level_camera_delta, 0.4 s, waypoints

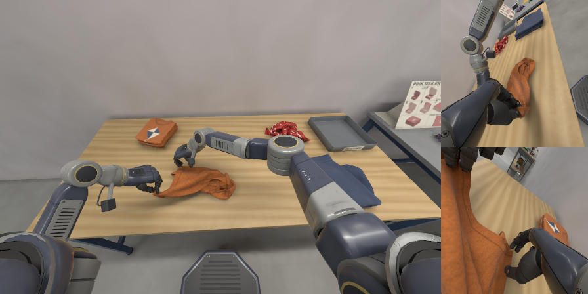R -175 618 420, 1 100 0, -98 1 19, 37, tips 15 21 125, 24 73 126, 6 73 125, -10 40 66, -22 39 59. L -248 531 247, 1 100 0, -83 1 -56, 0, tips 15 -41 125, 24 -50 126, 6 -47 126, -10 -43 56, -22 -42 51. Base. Head 0 49. Camera 1503, 0 75 66, 100 0 0

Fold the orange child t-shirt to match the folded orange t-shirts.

R496502498500500500500t500500500i500501499m500501500r500500500l500500500 L501500499t506458474i493521489m497520487r500500500l500500500 B500500500 E501500
